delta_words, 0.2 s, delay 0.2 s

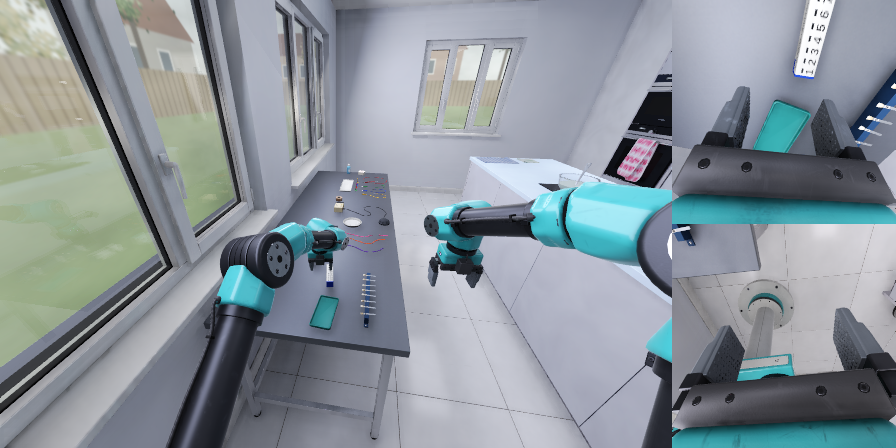R 317 449 497, 0 100 0, 100 0 -6, 94. L -60 616 766, 0 98 21, 100 0 0, 65. Camera 1528, 0 48 88, 100 0 0

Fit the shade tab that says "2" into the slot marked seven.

R right 0 L right 31 down 60 away 27 tipaway 3
